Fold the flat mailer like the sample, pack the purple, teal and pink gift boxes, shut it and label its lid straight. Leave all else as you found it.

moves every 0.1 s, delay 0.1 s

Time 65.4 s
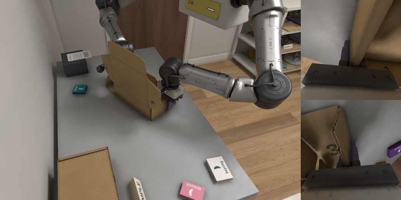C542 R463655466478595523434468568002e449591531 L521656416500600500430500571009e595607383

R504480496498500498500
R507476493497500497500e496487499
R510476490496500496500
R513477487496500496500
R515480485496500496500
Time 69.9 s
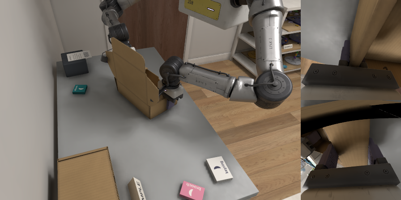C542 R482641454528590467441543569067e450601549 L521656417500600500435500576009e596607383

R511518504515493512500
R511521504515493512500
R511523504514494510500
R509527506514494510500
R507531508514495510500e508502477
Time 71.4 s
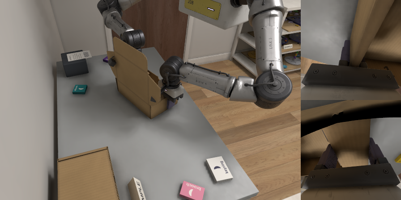C542 R483645454498600500435499576073e451595529 L521656418500600500435500576009e596607383

R506490492486500486500
R504490496483500485500
R501489499481500484500
R499489501480500484500
R499490502480500483500e501511537
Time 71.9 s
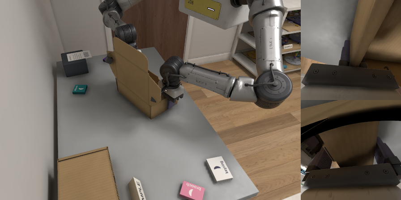C542 R486640450520595477438531573094e451600541 L521656418500600500435500576009e596607383

R498491503480500483500
R497491503481500483500
R497492504481500483500 L500501500
R496493505481500484500
R496494505483500485500
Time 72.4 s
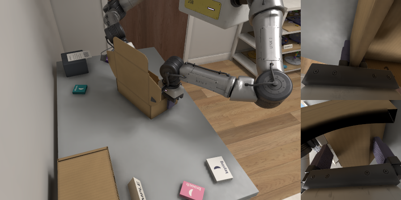C542 R484634452548567444457574551094e453608559 L521656418500600500435500576009e596607383

R496496505485500487500
R497497503489500491500
hold
R500500500498500499500
hold
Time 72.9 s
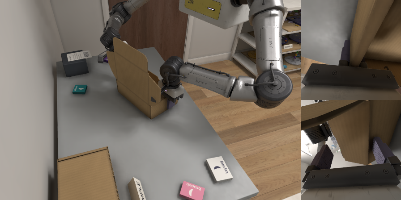C542 R482632454558543431472590533094e459615568 L521656418500600500435500576009e596607383

hold
hold
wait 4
R500503498500501499460
R499506496501501499460
R499509497501500500460
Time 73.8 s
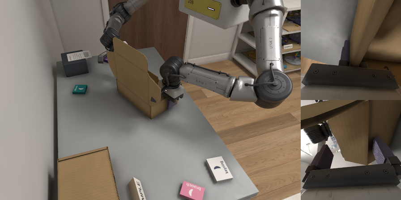C542 R482632454559542431472591532094e459615568 L521656418500600500435500576009e596607383

R500509500502500502460
R501509501504500503460
R500509500506500505465
R499509500510500509500
R501509501514500512500
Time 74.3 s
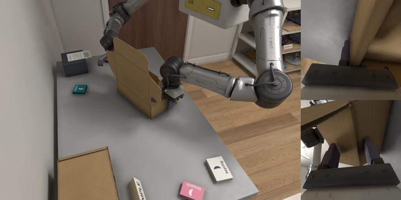C542 R481637454556549434469587538055e458614566 L521656417500600500435500576009e596607383

R505507505515500513500
R509505508515500512500
R511504510514500512500
R511504508513500511500
R506503506509500507500
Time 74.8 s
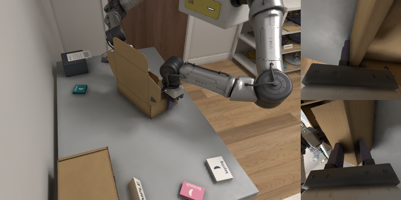C542 R484641457542576450451565558038e453607561 L521656418500600500435500576009e596607383

hold
hold
hold
R505502501505500504500e497494490
R509504501511500509500
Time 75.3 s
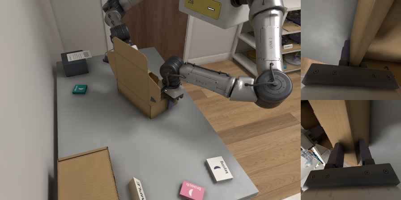C542 R486641458537582456448557563038e452606558 L521656418500600500435500576009e596607383

R508505500513499511500
R505507500514499512500
R503510499515500512500
R502514499515500511500
R501516499514500511500
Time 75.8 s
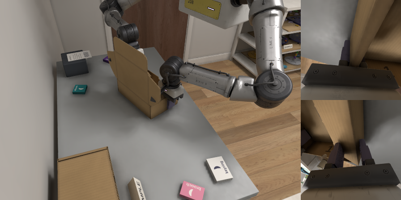C542 R488644459519595477439530573038e450601546 L521656418500600500436500576009e596607383

R501516500514500512500
R499514502514499511500
R498513503513500510484
R496510505511500509500
R495507507509500508478
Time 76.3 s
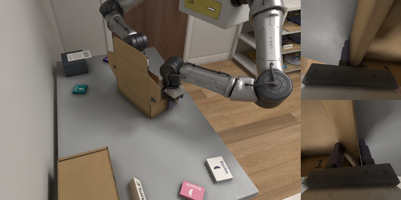C542 R488651459499600503436497576038e453600531 L521656418500600500435500576009e596607384

R495505506507500506500
R496504504505500504500
R497503503503500503500
R500504501502500502500
R501506500
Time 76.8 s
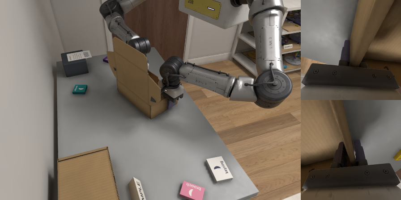C542 R485653462489599513436483575020e454599528 L521656418500600500435500576009e596607383

R501508500
R502511499
R502514499
R503516499
R503516499
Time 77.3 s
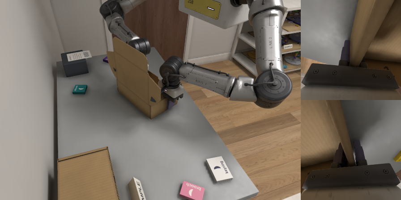C542 R485655462489598513436483575019e454600528 L521656418500600500435500576009e596607383

R504515499
R504515499e503503495
L500501500
R504513499501500500507
hold
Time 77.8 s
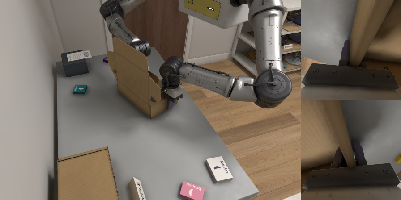C542 R485656462488598514437482575019e454600527 L521656418500600500435500576009e596607383

hold
hold
hold
hold
hold
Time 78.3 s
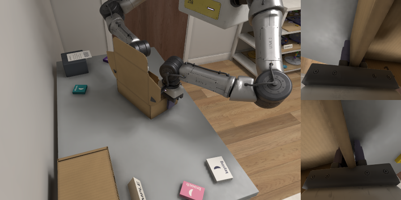C542 R485657462488598514437482575018e454600528 L521656418500600500435500576009e596607383

R505505498501500500510 L500501500501500500517
R506498496501500500508
R508493494
R507486494 L499498502
R503476497 L500485501500499500500
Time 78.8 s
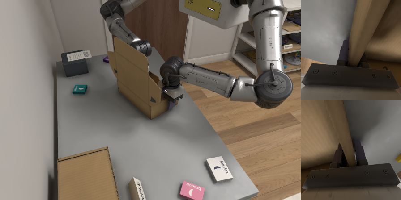C542 R486655461488598514437482575026e454600526 L521656417500600500435500576019e596607383

R500466499501500500540 L500469500500499500535
R496456503500499500540e487469499 L500453497500501500500
R491453511499498499540e481459508 L501447490500503500500
R479467527498495498540 L503462470500510500500
R470488542498493496540 L506484449500517499500
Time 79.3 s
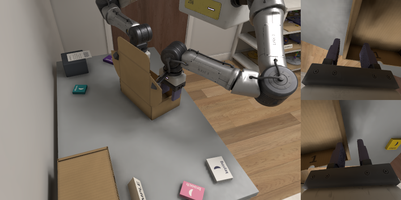C542 R485636462488598514436482574035e449587526 L522638416500600500436500577053e595600380

R465501551497491496540 L509497438500521499500
R464502552497491496540 L509500435500522500500
R463502551497491496532 L508501435500522500500
R463502550497491496500 L508502435500522500500
R464503550497491496500 L508502435500522500500
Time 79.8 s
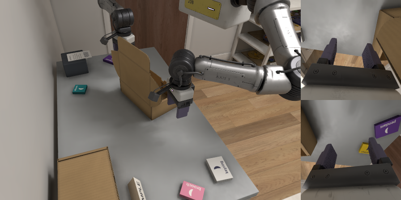C542 R468633487494600507424491564080e442582560 L525633385501600501468499595061e606589375

R465505549497492496500 L509501435499522500500
R471518540497493496500 L508501435499522501500
R478530530498495497500 L508501435499522500500
R489533516499497499500 L508502435499523500500e488492497
R496526505 L508504437499522500500
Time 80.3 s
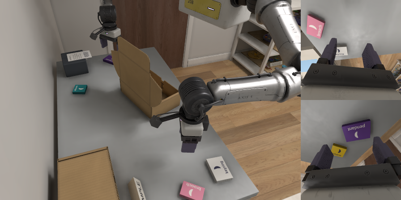C542 R451641510500600501415500553094e447579589 L530634350500600501507499600061e608584373

R499515500 L507517446499518500500
L504530459499514500500
R500500501 L502534479499508500500
L500529493
L500517499499501500500
